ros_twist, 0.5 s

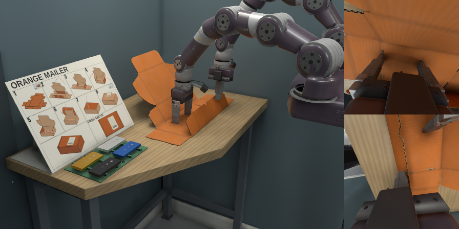R 472 -92 69, 0 14 -99, 100 2 0, 0. L 561 67 15, 2 0 -100, 1 -100 0, 93. Base. Camera -79 1246 582, 46 -80 -39, -86 -51 1

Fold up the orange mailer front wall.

right_twist: {linear: {x: 0.036, y: 0.000, z: -0.027}, angular: {x: 0.04, y: 0.01, z: 0.00}}
right_gripper: {position: 0.000}
left_twist: {linear: {x: -0.001, y: 0.000, z: 0.000}, angular: {x: 0.00, y: 0.00, z: 0.00}}
left_gripper: {position: 0.094}
cmd_vel: {linear: {x: 0.000, y: 0.000}, angular: {z: 0.000}}
